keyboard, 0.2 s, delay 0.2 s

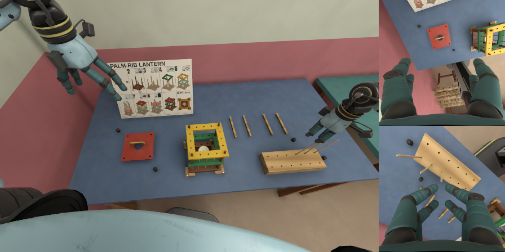R 490 512 293, 0 100 0, -77 0 -64, 12, tips 19 -14 131, 19 14 131, -19 14 131, -19 -14 131. L -249 284 306, 0 100 0, 98 0 -17, 112, tips 19 66 131, 19 -66 131, -19 -66 131, -19 66 131. Base. Camera 719, 0 84 55, 100 0 0

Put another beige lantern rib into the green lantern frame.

R> f5 w1
